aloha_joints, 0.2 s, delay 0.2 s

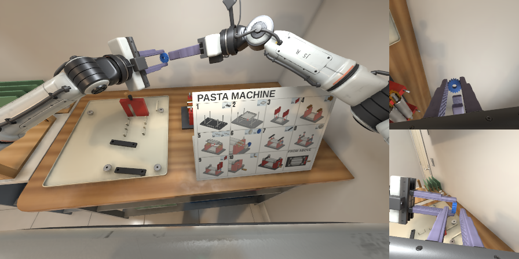R joints 80 30 -72 81 -69 36 -17, 627 56 277, 35 87 -34, 86 -45 -26, 27. L joints 60 48 -58 113 29 -42 156, 640 108 259, 85 -45 -26, 38 20 90, 29. Torso joints 389. Base. Camera 144 -1 490, 61 -1 -80, -2 -100 0
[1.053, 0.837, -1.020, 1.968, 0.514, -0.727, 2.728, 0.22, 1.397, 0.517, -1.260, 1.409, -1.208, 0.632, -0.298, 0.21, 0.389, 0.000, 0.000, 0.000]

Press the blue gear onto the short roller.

[1.053, 0.838, -1.021, 1.969, 0.514, -0.728, 2.728, 0.00, 1.396, 0.491, -1.265, 1.385, -1.214, 0.626, -0.300, 0.21, 0.389, 0.000, 0.000, 0.000]
